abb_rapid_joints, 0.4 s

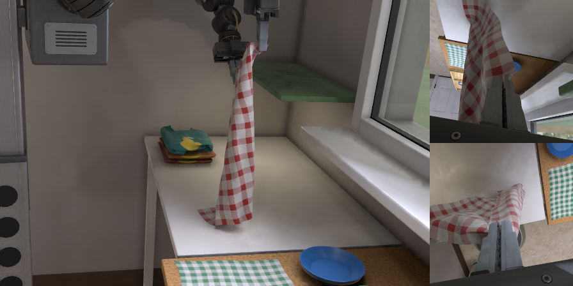R joints 132 33 -119 113 -72 25 -5, 496 -261 1223, 8 -2 -100, -17 -99 0, 3. L joints 93 17 -101 93 -40 13 72, 539 -49 1088, -3 -65 -76, 99 -12 7, 2. Torso joints 850. Base. Camera -91 -1375 1386, 38 87 -32, 93 -37 8
T_ROB_R: MoveAbsJ [131.6,33.5,-119.4,113.0,-72.3,25.0,-4.9], vmax, fine, tool0;
T_ROB_R: g_MoveTo 2.6;
T_ROB_L: MoveAbsJ [93.0,17.5,-101.5,92.6,-39.9,13.1,72.2], vmax, fine, tool0;
T_ROB_L: g_MoveTo 1.9;
Set_torso [850.4];
Set_base [0.0,0.0,0.0];

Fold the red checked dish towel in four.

T_ROB_R: MoveAbsJ [130.1,31.9,-118.3,108.7,-73.5,24.5,8.9], vmax, fine, tool0;
T_ROB_R: g_MoveTo 1.8;
T_ROB_L: MoveAbsJ [102.0,16.4,-102.9,90.6,-48.2,18.1,73.9], vmax, fine, tool0;
T_ROB_L: g_MoveTo 0.4;
Set_torso [846.2];
